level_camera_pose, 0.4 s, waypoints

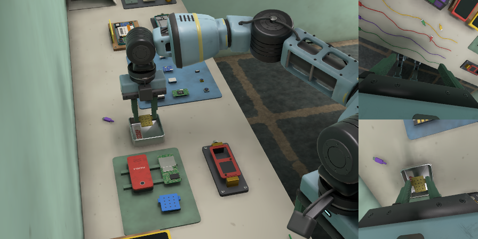R -104 750 966, -1 100 1, 97 1 22, 37. L 200 563 394, 0 100 0, -42 0 91, 110. Camera 805, -1 62 78, 100 2 0
R474688491499600501597501522037 L550641348500600500458500591110

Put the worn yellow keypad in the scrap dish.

R474694490499600502597500523035
